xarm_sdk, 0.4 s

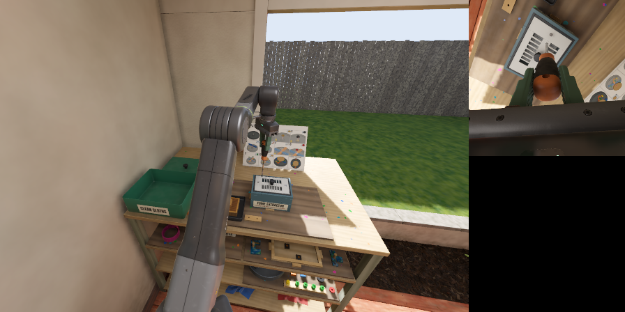R 515 -478 1187, -1 0 -100, 100 3 -1, 31. Camera -87 -41 1577, 77 -37 -52, -43 -90 0
arm.set_servo_cartesian([514.6, -477.6, 1186.7, -179.7, -0.2, 91.7])
arm.set_gripper_position(239)

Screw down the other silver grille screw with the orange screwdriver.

arm.set_servo_cartesian([522.9, -464.4, 1183.8, -179.7, -0.2, 123.5])
arm.set_gripper_position(165)
